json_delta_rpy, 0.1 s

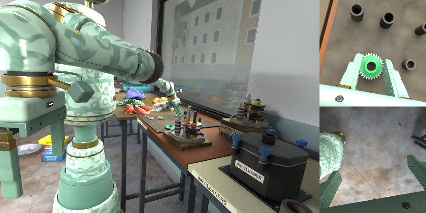R 141 -580 165, 0 0 -100, 0 -100 0, 110. L 531 369 32, 46 18 -87, 37 -93 0, 35. Base. Camera 322 -858 338, 5 98 -21, 100 -4 6

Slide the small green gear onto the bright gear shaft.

{}
